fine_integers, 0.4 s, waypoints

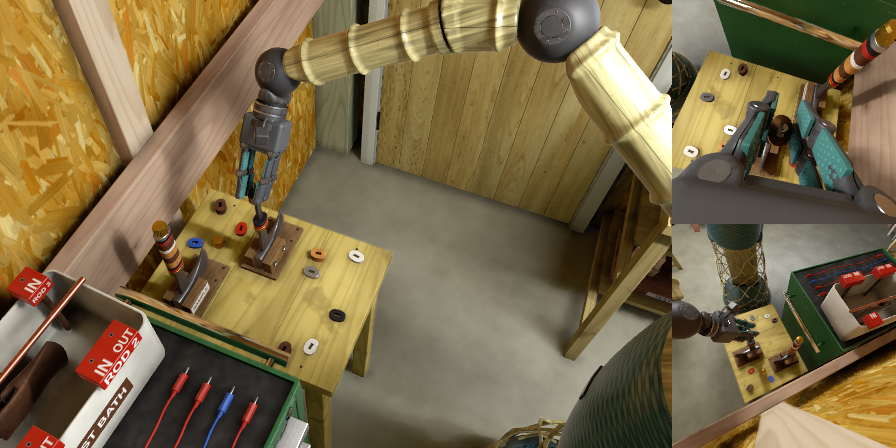R 878 67 264, -19 59 -78, 95 30 0, 25. Camera 285 525 1215, 36 -43 -82, -76 -65 0
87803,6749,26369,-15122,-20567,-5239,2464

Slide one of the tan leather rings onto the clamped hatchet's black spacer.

87648,6853,20068,-15106,-20550,-5249,1898
